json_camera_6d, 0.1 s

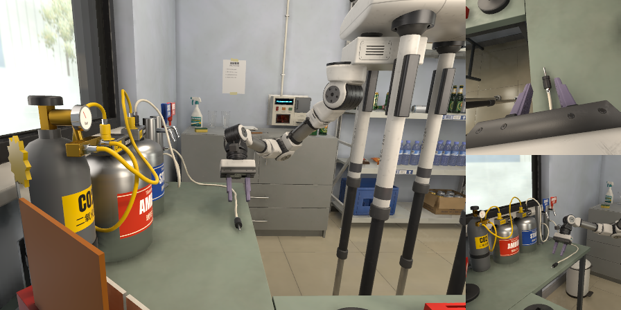R 19 132 813, 4 90 -44, -99 -1 -12, 44. Base. Camera 390, 3 -98 -22
{"arm": {"position": [0.019, 0.132, 0.813], "rotation": [0.108, -0.437, -0.893, -0.993, -0.009, -0.116], "gripper": 0.044}, "base": [0.000, 0.000, 0.000]}

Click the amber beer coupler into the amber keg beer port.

{"arm": {"position": [0.018, 0.147, 0.817], "rotation": [0.103, -0.435, -0.895, -0.994, -0.008, -0.110], "gripper": 0.044}, "base": [0.000, 0.000, 0.000]}
